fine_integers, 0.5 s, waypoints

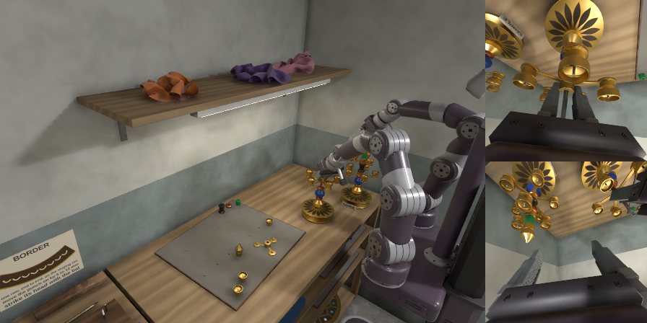R 372 -271 378, 59 -15 -79, 25 97 0, 94. L 449 -110 215, 48 -37 -79, 61 79 0, 27. Base. Camera -61 1011 843, 60 -67 -43, -74 -67 2
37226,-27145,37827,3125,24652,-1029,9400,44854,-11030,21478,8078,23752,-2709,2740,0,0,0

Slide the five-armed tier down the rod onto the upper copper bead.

37217,-27148,37823,3122,24649,-1037,9400,44733,-10952,18567,8082,23750,-2707,4,0,2,0
